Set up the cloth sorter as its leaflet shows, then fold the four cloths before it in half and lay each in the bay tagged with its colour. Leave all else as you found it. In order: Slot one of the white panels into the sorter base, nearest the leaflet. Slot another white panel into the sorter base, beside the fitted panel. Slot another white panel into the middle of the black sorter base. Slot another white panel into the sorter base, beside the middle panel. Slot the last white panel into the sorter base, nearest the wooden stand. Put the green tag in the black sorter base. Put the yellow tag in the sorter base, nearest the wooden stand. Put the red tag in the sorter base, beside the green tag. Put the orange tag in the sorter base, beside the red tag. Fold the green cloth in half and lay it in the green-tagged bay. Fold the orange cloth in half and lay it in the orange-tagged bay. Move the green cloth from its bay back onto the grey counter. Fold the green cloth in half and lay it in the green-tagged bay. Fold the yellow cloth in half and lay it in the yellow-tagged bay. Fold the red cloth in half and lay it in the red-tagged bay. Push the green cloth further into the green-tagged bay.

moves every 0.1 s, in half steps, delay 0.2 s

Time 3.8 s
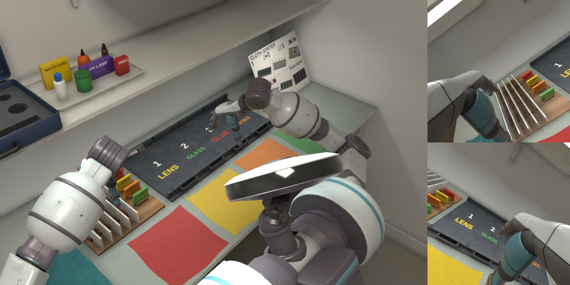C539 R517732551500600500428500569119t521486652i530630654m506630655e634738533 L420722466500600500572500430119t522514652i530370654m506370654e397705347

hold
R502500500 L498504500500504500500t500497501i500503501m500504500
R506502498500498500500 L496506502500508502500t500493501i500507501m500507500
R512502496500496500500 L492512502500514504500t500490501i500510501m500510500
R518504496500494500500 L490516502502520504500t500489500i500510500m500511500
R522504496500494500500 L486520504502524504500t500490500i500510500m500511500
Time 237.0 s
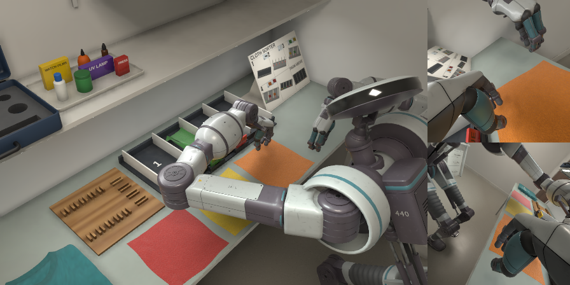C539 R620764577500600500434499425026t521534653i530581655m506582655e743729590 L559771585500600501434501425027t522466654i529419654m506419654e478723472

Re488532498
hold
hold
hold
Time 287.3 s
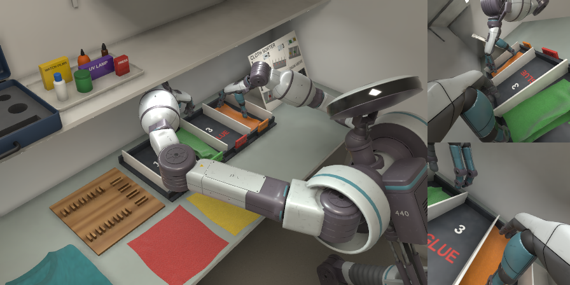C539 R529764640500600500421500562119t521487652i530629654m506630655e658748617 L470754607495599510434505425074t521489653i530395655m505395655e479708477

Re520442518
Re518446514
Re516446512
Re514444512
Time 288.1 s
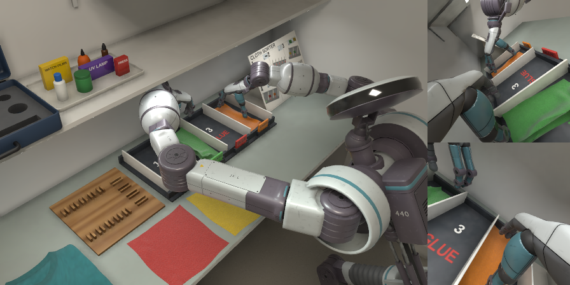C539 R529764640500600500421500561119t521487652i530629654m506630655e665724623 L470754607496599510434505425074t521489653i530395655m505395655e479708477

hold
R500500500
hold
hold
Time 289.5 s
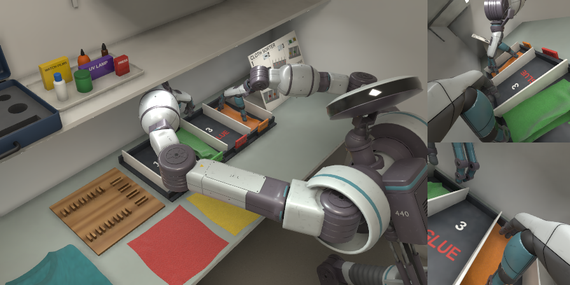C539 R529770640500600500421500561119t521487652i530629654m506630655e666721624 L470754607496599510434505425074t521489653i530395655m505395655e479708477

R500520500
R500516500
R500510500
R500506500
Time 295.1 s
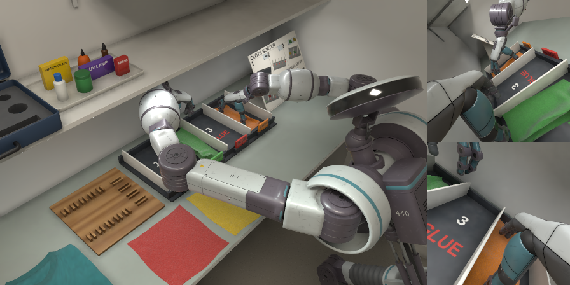C539 R529776640499600501421498561119t522490652i530629654m506631654e667724623 L470754607495599510434505425074t521489653i530395655m505395655e479708477

hold
Rm500499500
hold
Rt500501500
hold
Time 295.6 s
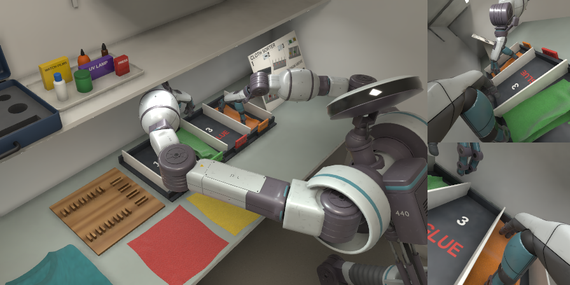C539 R529776640499600501421499561118t522491652i530629654m506630654e667724623 L470754607495599510434505425074t521489653i530395655m505395655e479708477

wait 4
R498504502500502500500
R496504502500504500500
R494504502502506502500m500500501
R494504502502506502500
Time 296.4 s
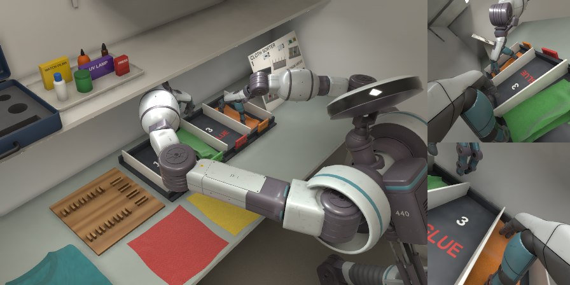C539 R529776640499600501422499562118t522491652i530629654m506630654e666724623 L470754607495599510434505425074t521489653i530395655m505395655e479708477

R492504502500506500500m500501500
R494504502500506500500
R496504500t502500500
hold
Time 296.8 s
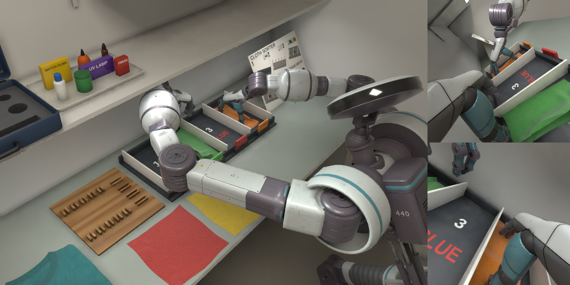C539 R527776640499600501424498565118t521491652i530629654m506630655e665724623 L470754607495599510434505425074t521489653i530395655m505395655e479708477

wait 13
Rm501500500
hold
hold
hold
hold
hold
Rm499500500
hold
hold
Rm500499500
hold
hold
hold
R496504502500502500500t502500500
R494504502500506500500
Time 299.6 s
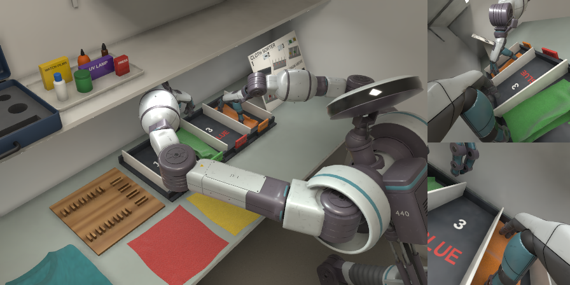C539 R527776640499600501425498566118t522491652i530629654m506630654e664724623 L470754607495599510434505425074t521489653i530395655m505395655e479708477

R494504502500506500500
R494504502500506500500m500501500
Rt500501500
hold
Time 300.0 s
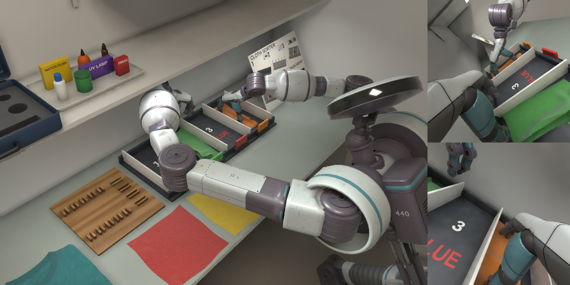C539 R526776640499600501427499568118t523491652i530629654m506629654e663725623 L470754607495599510434505425074t521489653i530395655m505395655e479708477

hold
Rm499502500
R500502502t499500500
R500496502
R500488502
R500476500t499499500
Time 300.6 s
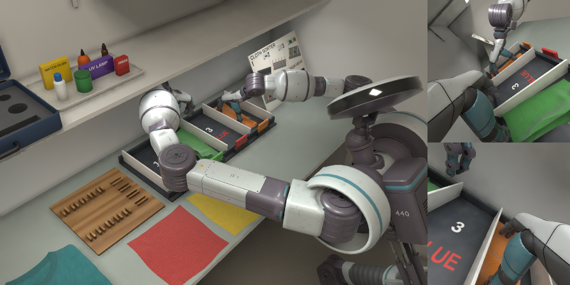C539 R526776641499600501428499569119t523491652i530629654m505631654e662725623 L470754607495599510434505425074t521489653i530395655m505395655e479708477

R500466500500500498500t499496500m501499500
R502456498498498498500t499496500e498476504
R502452496498492498500e504472504
R504452492500484500500t500499500e512474504
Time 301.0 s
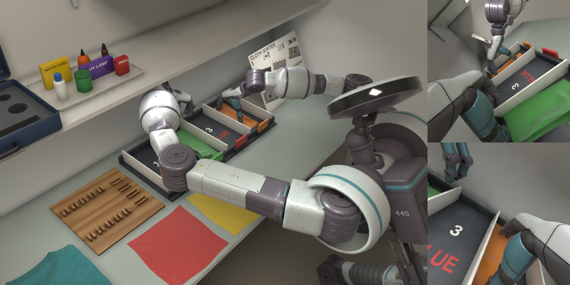C539 R526770641500600501428499569119t522488652i530629654m506631654e662723624 L470754607495599510434505425074t521489653i530395655m505395655e479708477

R506456486500474500500
R508462484500470500500
R508468486498468500500
R508474488498470500500
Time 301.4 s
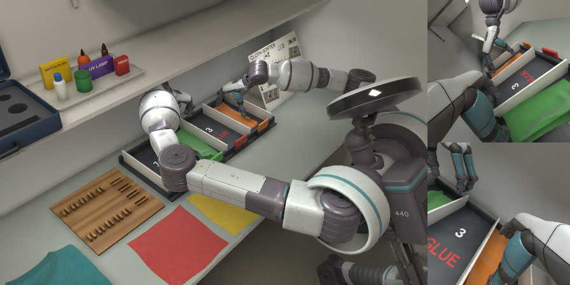C539 R527760639500600501419499558119t521486652i530629654m506630654e664718624 L470754607496599510434505425074t521489653i530395655m505395655e479708477

R508478490498476500500
R506484490498482500500
R504488492500486500500
R502492496500492500500
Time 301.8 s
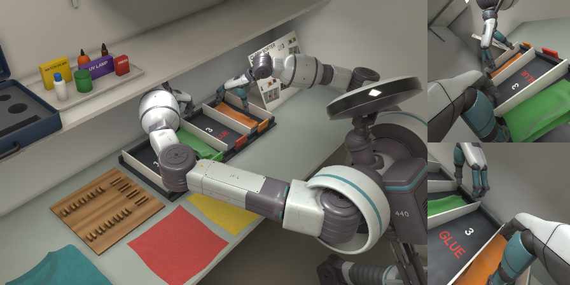C539 R529755636500600500409500541119t522486652i530629654m506630654e667716625 L470754607496599510434505425074t521489653i530395655m505395655e479708477

hold
hold
hold
hold
hold
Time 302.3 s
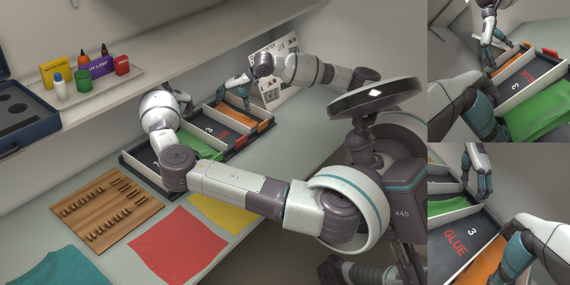C539 R529754635500600500407500537119t522486652i530629654m506630654e668716625 L470754607496599510434505425074t521489653i530395655m505395655e479708477

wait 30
R498506502500504500500
R498510506500510500500
R496518510500516500500
R496522512500520500500
R494528514500526500500
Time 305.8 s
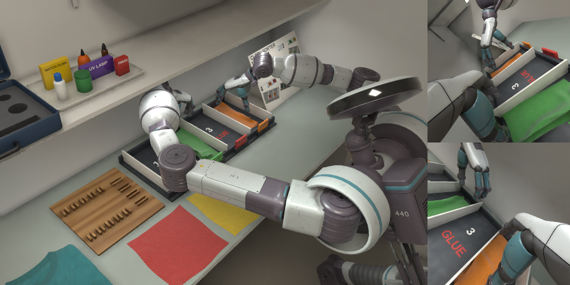C539 R529755636500600500409500541119t522486652i530629654m506630654e667716624 L470754607495599510434505425074t521489653i530395655m505395655e479708477

R492532516500530500500e486506500
R492538514502530500500e484506500
R494542514502528500500
R496546510502520500500
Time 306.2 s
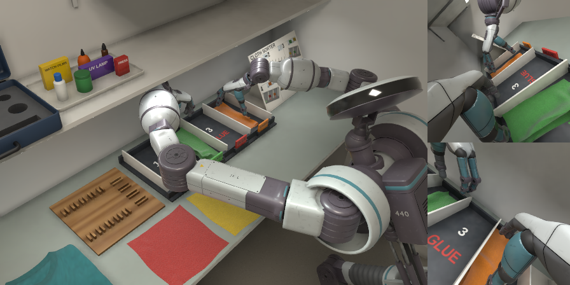C539 R527762639500600499419500558119t522486652i530629654m506630654e665718624 L470754607495599510434505425074t521489653i530395655m505395655e479708477

R498546506502512500500
R500542502
R500536500
R500526500502500502500
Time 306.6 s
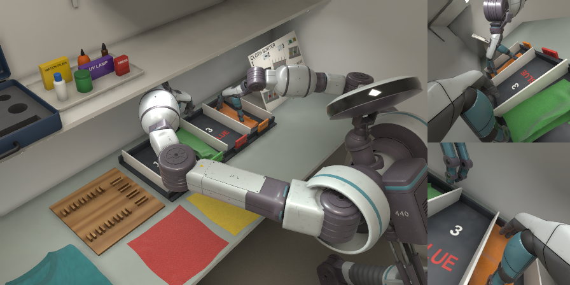C539 R527771641500600500427500568119t522486652i530629654m506630654e663721624 L470754607495599510434505425074t521489653i530395655m505395655e479708477

R500520500
hold
hold
R500504500
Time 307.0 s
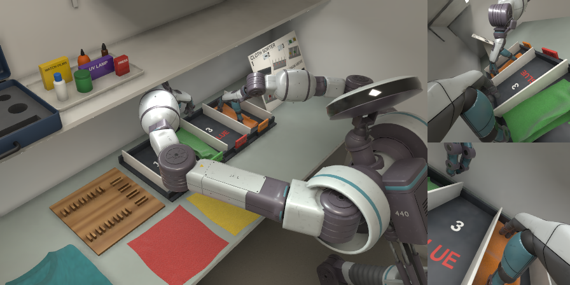C539 R526776641499600501427498568119t522486652i530629654m506630654e663725623 L470754607495599510434505425074t521489653i530395655m505395655e479708477

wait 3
R502504500m499500500
R504504502
R506504502
R508504504500498500500m500499501
R510504504t499501500
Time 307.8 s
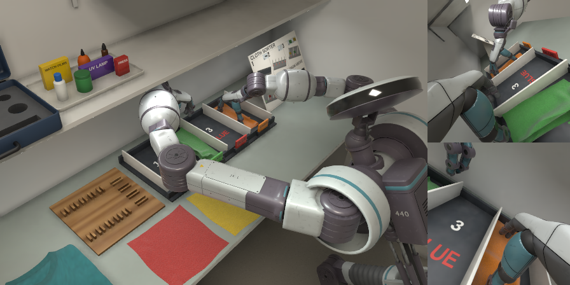C539 R527776641499600501427498568119t522486652i530629654m505631654e663725623 L470754607496599510434505425074t521489653i530395655m505395655e479708477

R510504504500496500500
R512504504
R512504506
R512504506498498500500m500498500e512492500
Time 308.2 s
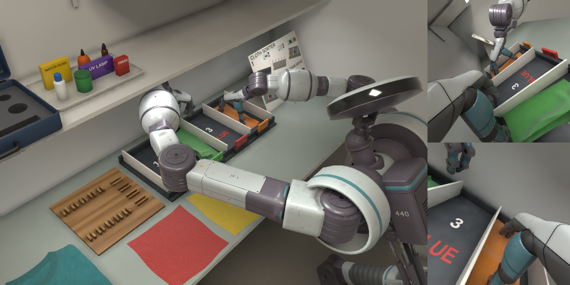C539 R529776642499600501426498567119t522486652i530629654m506631655e665725623 L470754607496599510434505425074t521489653i530395655m505395655e479708477

R510504506
R510504506500498500500t500501500
R510504504500498500500
Rt500502500
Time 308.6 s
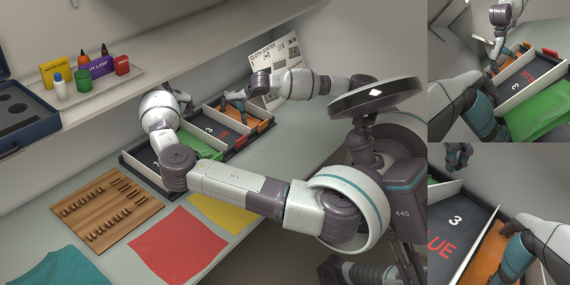C539 R531776643498600501425498566119t521486652i530629654m506630654e668723623 L470754607495599510434505425074t521489653i530395655m505395655e479708477

R506504502
R504504502500498498500t500504500
Rt500504501
hold
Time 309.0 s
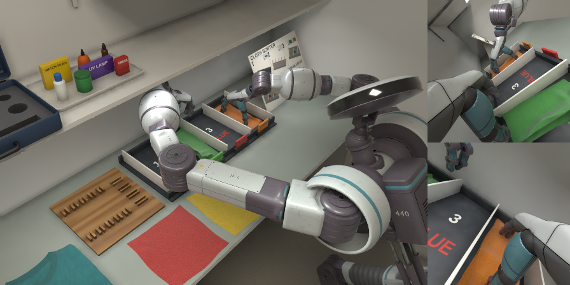C539 R532776643498600501424498565119t522488651i530629654m506630654e669723623 L470754607496599510434505425074t521489653i530395655m505395655e479708477

hold
hold
hold
hold
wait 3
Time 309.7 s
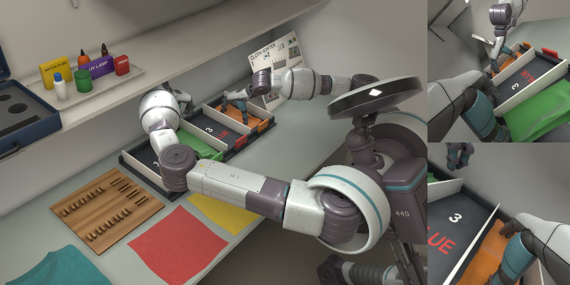C539 R532776643499600501424499565119t522490652i530629654m506630654e669723623 L470754607495599510434505425074t521489653i530395655m505395655e479708477

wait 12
Rt499501500
hold
hold
hold
hold
hold
hold
hold
Rt500501500
hold
hold
Rt500501500
hold
R500496502
R500484502
R500468502t500500501
R500454500498500500500t500497501m500501500
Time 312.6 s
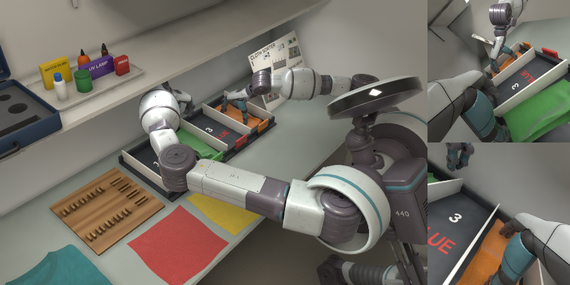C539 R532775643499600501424499565117t522491652i530629654m506630655e669723623 L470754607495599510434505425074t521489653i530395655m505395655e479708477

R498444494498496500500t500496500
R494442488498492498500t500496500e494472504
R494460490
R496484496
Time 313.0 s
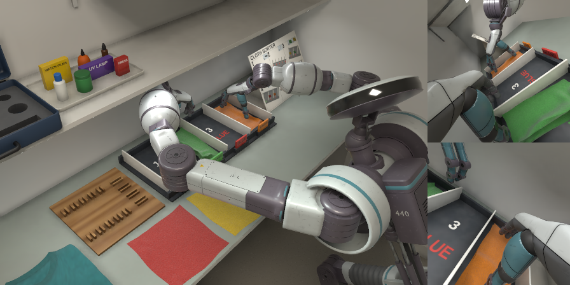C539 R532765643499600500423499563119t522488652i530629654m506630655e669720624 L470754607495599510434505425074t521489653i530395655m505395655e479708477

R500500500
hold
R500498498500498500500t500505502i500498501m500499500 Lt500496500m500502500
R490488480500486500500t500509501i500495501m500495500 L496500496t500493500i500504500m500505500
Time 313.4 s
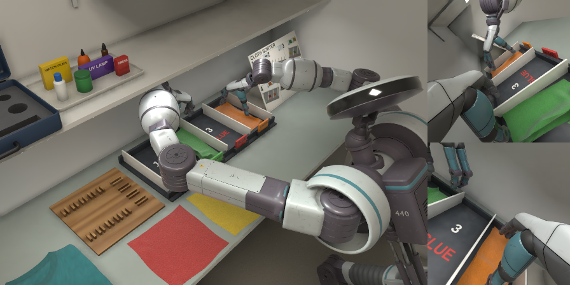C539 R531762642500600500422500562119t522487652i530629654m506630655e668717624 L470754607496599510434505425074t521489653i530395655m505395655e479708477

R480478460500472500500t500512501i500491501m500492500 L494504492498500498500i500507500
R472476450500464500500t500512501i500490500m500490500 L494504492t500495500i500504500m500505500
R472482448500464500500i500490500m500489500 L496504494t500496500i500504500m500505500
R472488446500464500500t500504500i500490500m500489500 L496502496498500500500t500499500i500501500m500501500
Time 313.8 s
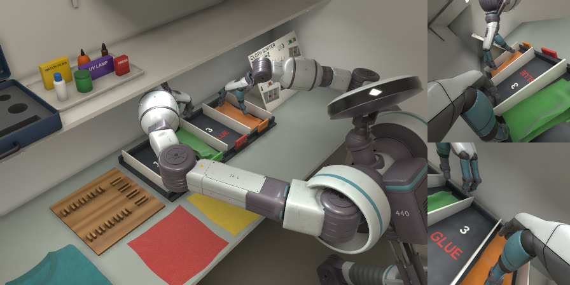C539 R529759636500600500414500551107t522495653i530621655m506624655e667717624 L469754606496599510434505425064t521483653i530399655m505399655e479708477

R474488446498462500500i500490500m500489500e482494502 L498502496t501492499i500507499m500503499
R474488446498462500500t499500498i500490500m500489500 L498502498t500499500i500502500m500502500
R472486448498462500500t499504499i500490500m500489500 L498502496t500496500i500503500m500503500
R472486446498462500500t500508500i500490500m500489500 L496502496498500498500t500502500m500501500
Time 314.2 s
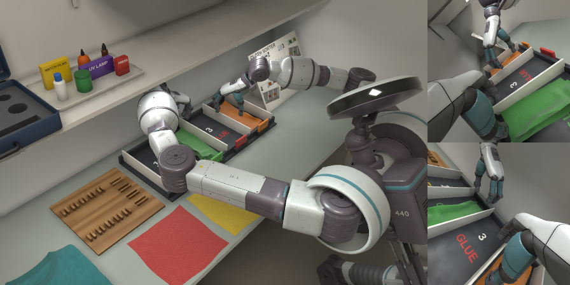C539 R523756625500600501403500526087t522502654i530608655m506610655e663717625 L469755605496600509434504425055t522478653i530404654m506403654e479708476

R472486448498464500500t500510500i500496500m500495500 Li500501500
R472490448500464500500t500511500i500496500m500495500 L498502498t500502500
R470494446500464500500t500511500i500497500m500496500e462500498 L498502496
R468498444498464500500t500503500i500494500e460500498 L496502496
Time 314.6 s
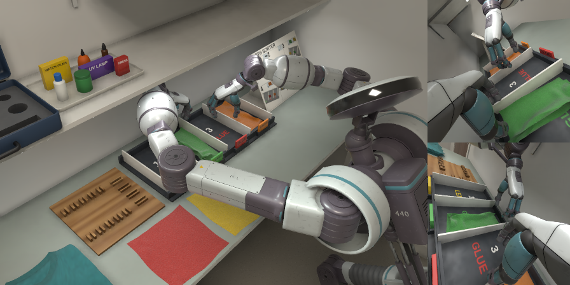C539 R518753613500600500400500498068t521511653i530599655m506600655e657717624 L468755604497600508434504425054t522479653i530405655m506405654e479709476

R466502444498462502500t500499500i500499500m500499500 L498502496498500500500
R464508444498462502500t500501500 L498502496
R464510444498464502500t500503500i500499500m500499500 L498500498
R462510442498464500500t501512499i500493499m500496499 L496502498
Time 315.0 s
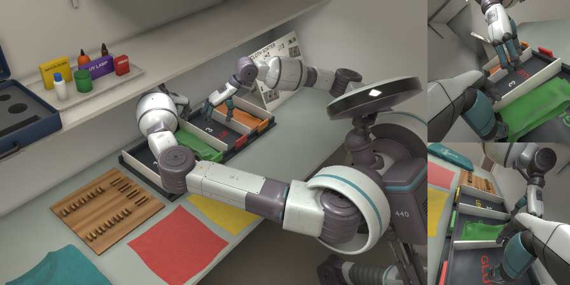C539 R511753601499600500404499471059t521516653i530595655m506596655e648717624 L468756603497600507434503425055t521480653i530405655m506404654e478709476

R462510442498464500500t500502500i500500499m500499500 L496502496
R462508442498462502500m500501500e440510486 L496502496498500498500
R464508444498464502500i500505500 L498502496
R468506452500468500500 L500502498
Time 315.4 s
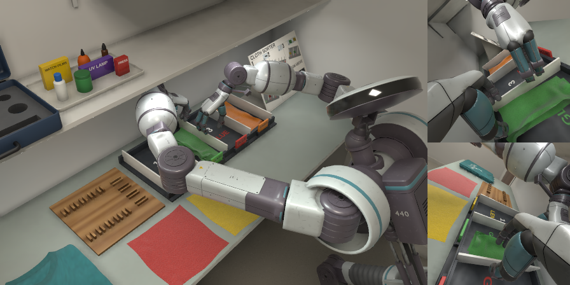C539 R504755589499600499415498447050t522523653i530592654m506594654e636721621 L467756603497600507434503425055t521480653i530405655m506404654e478709476

R472508458500472500500 L498502498
R478504466500478502500 L498502498
R484504476500484500500
R492502488 L500500500
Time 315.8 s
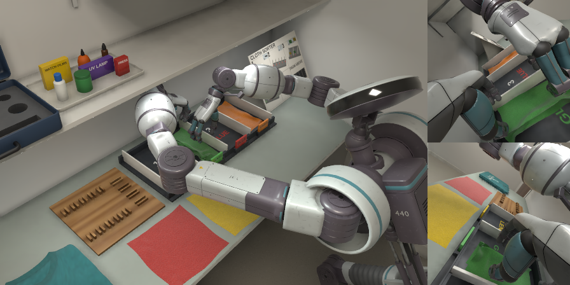C539 R497756578498600498430497429055t521520653i530596654m506596654e624723617 L466756602498600506434503425055t521480653i530405655m506404654e478709476

R498502496500498500500
hold
hold
R498504500 L500504498498500500500
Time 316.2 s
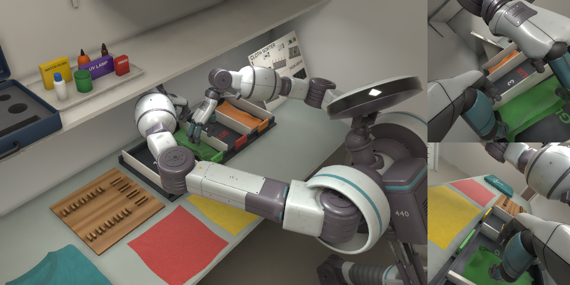C539 R496757576498600498434497425055t521520653i530596654m506596654e620724616 L466756602498600506434503425055t521480653i530405655m506404654e478709476

R496510500 L500510498
R496518498 L500518498
R496522498 L498522498498500500500e500504500
R494526498500500498500e494504498 L498526496e500504500
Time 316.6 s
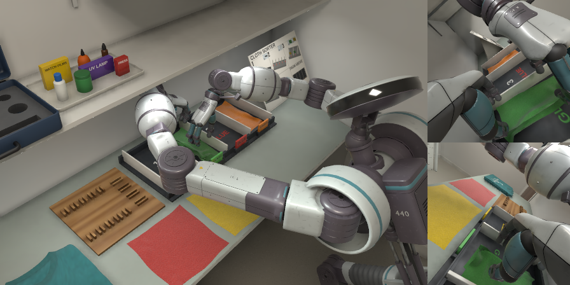C539 R495758576498600498434497425055t521520653i530596654m506596654e620725616 L467758602498600505434503425055t521480653i530405655m506404654e478709476

R492530498e492504496 L500528496498500498500
R490530496502500500500 L500534494496500498500
R490534494 L498534494
R492532496502500498500 L498532496498500500500
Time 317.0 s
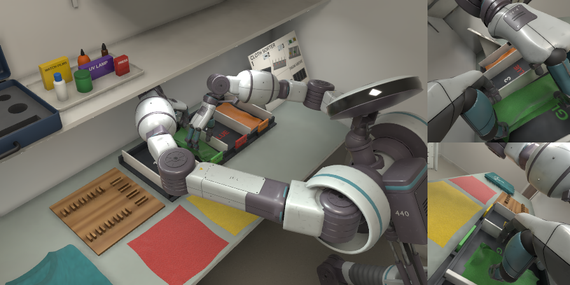C539 R494764575499600498434498425055t521520653i530596654m506596654e619726615 L466763601499600504434502425055t521480653i530405655m506404654e478711476

R492532498 L498530494498500500500
R492528498 L500528494496500500500
R494524498 L500524496
R496516498502500500500 L500518498
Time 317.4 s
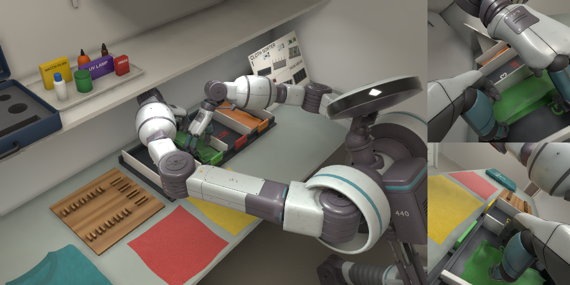C539 R492770575500600499434500425055t521520653i530596654m506596654e617729614 L466770599499600501434501425055t521480653i530405655m506404654e479714476

R496512498 L498512498
L498506498498500498500
hold
L502502502500500500500
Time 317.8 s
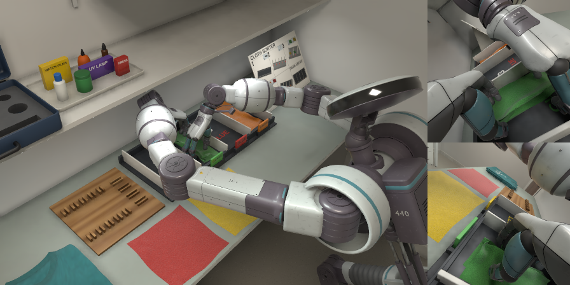C539 R491774574500600500434500425055t521520653i530596654m506596654e616731613 L466774599499600500434500425055t521480653i530405655m506404654e479716476

hold
L500500500
R500500500
hold
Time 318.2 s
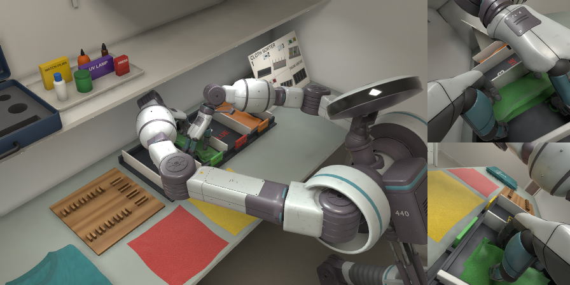C539 R491774574500600500434500425055t521520653i530596654m506596654e616731613 L466774599500600500434500425055t521480653i530405655m506404654e479717476

hold
Rt500505500i500497500m500496500 Lt500497500i500504500m500503500
Rt500508500i500494500m500493500 Lt500493500i500507500m500507500
Rt500511500i500490500m500490500 Lt500490500i500510500m500510500
Rt500512500i500489500m500489500 Lt500489500i500511500m500511500
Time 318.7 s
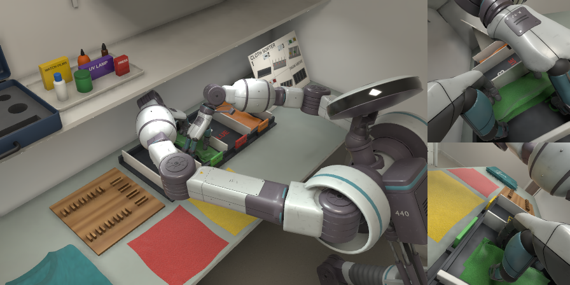C539 R491774574500600500434500425054t521520653i530595654m506595654e616731613 L466774599500600500434500425054t522479653i530405655m506405654e479717476

Rt500511500i500489500m500489500 Lt500490500i500511500m500511500
Rt500504500i500496500m500495500 Lt500492500i500506500m500505500
Rt500503500i500496500m500496500 Lt500498500i500504500m500504500
Rt500504499 Lt500498500
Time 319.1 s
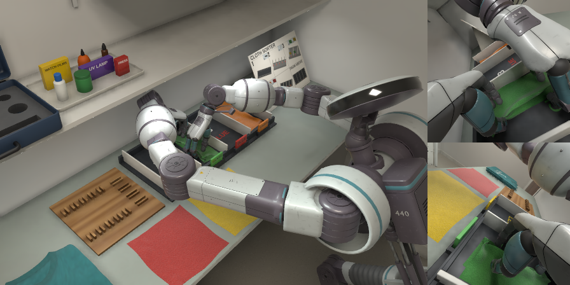C539 R491774574500600500434500425028t521534654i530583654m506582655e616731613 L466774599500600500434500425029t522468653i530418655m506418654e479717476

Rt501513496i500491498m500495498 Lt500501500i500502500m500501500
Rt502522493i500486496m500492497 Lt500493498i500506498m500503499
Rt501515495i500490497m500494498 Lt500498500i500499500m500501500
Rt500505499i500496499 Lt500497500i500503500m500501500
